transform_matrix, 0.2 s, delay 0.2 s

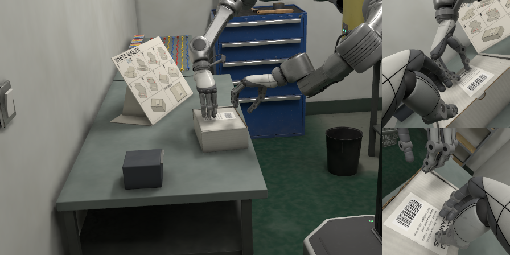R 673 131 976, 0 1 -100, -3 100 1, 27, tips 15 28 135, 24 70 136, 7 73 136, -11 71 132. L 565 191 1008, 41 -10 -91, -88 22 -43, 33, tips 15 -26 135, 25 -76 136, 7 -75 135, -11 -76 131. Base. Camera 831 1873 1580, -5 -93 -35, -100 7 -6
right matrix: -0.999 -0.031 -0.004 0.673 -0.032 0.999 0.013 0.131 0.004 0.013 -1.000 0.976; gripper: 0.027; thumb: 0.015 0.028 0.135; index: 0.024 0.070 0.136; middle: 0.007 0.073 0.136; ring: -0.011 0.071 0.132
left matrix: -0.245 -0.877 0.413 0.565 -0.970 0.222 -0.102 0.191 -0.002 -0.425 -0.905 1.008; gripper: 0.033; thumb: 0.015 -0.026 0.135; index: 0.025 -0.076 0.136; middle: 0.007 -0.075 0.135; ring: -0.011 -0.076 0.131
base: 0.000 0.000 0.000

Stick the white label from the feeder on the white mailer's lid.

right matrix: -0.999 -0.032 -0.003 0.644 -0.032 0.999 0.018 0.128 0.003 0.018 -1.000 0.968; gripper: 0.024; thumb: 0.015 0.030 0.135; middle: 0.006 0.071 0.135
left matrix: -0.361 -0.871 0.334 0.553 -0.933 0.339 -0.125 0.288 -0.005 -0.356 -0.934 1.023; gripper: 0.060; thumb: 0.012 -0.013 0.135; index: 0.025 -0.089 0.136; middle: 0.007 -0.089 0.136; ring: -0.011 -0.089 0.131
